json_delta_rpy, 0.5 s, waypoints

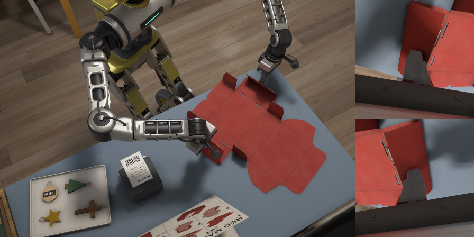R 503 -176 61, 1 24 -97, -1 -97 -24, 0. L 509 192 61, 0 -24 -97, -1 -97 24, 0. Base. Camera 792 -608 1235, -33 34 -88, 76 65 -4

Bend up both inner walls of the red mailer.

{"right": {"position": {"x": -0.3, "y": 29.8, "z": -37.9}, "rotation": {"roll": 0.2, "pitch": 0.0, "yaw": 0.0}}, "left": {"position": {"x": -1.6, "y": -29.7, "z": -38.7}, "rotation": {"roll": -0.2, "pitch": 0.0, "yaw": 0.0}}, "base": {"forward": -0.1, "left": 0.0, "turn_left": 0.0}}
